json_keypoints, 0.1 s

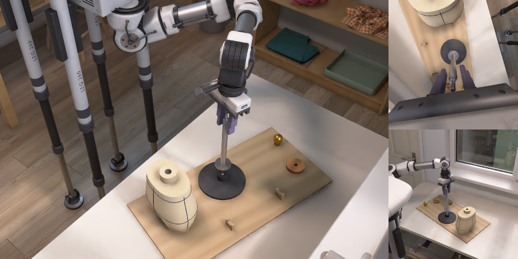R 696 -106 249, -2 -5 -100, -96 26 1, 32. Base. Camera 1187 -836 1121, -45 54 -71, 77 64 0
{"arm": {"points": [698.4, -99.4, 368.7, 720.9, -112.7, 248.7, 670.6, -98.9, 249.1]}, "base": [0.0, 0.0, 0.000]}

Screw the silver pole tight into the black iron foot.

{"arm": {"points": [696.0, -103.4, 368.2, 720.3, -111.8, 248.2, 670.0, -98.0, 248.3]}}
